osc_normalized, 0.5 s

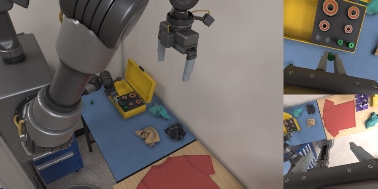R 447 -281 741, 0 0 -100, 0 -100 0, 110. L 505 307 121, 25 0 -97, 0 -100 0, 19. Base. Camera 88 -672 1072, 41 64 -65, 85 -52 3

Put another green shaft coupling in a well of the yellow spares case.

[0.000, 0.000, 0.000, 0.000, 0.000, 0.000, -1.00, 0.238, 0.074, -0.168, -0.005, -0.004, -0.002, 0.71, 0.000, 0.000, 0.000]
